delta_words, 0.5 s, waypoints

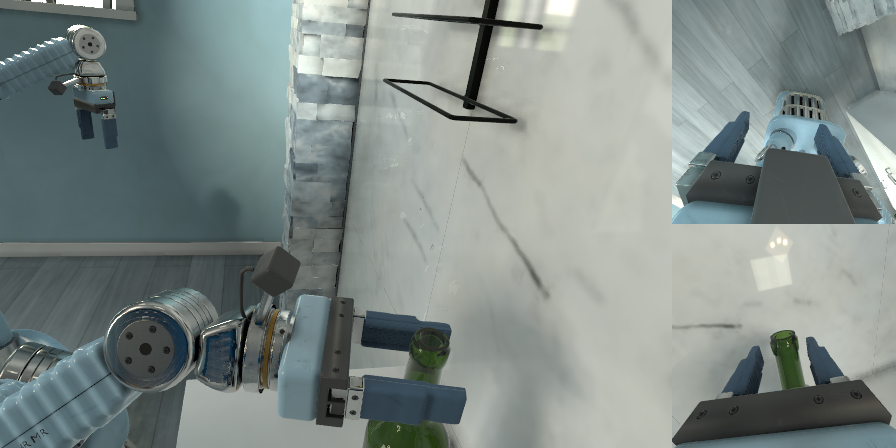R 106 247 267, 100 -1 -8, -8 2 -100, 61. L -563 336 1082, 0 100 0, 82 0 -57, 94. Camera 519, 4 43 90, 100 -9 0

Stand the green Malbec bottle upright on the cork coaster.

R left 69 away 5 L right 0 tipaway 0
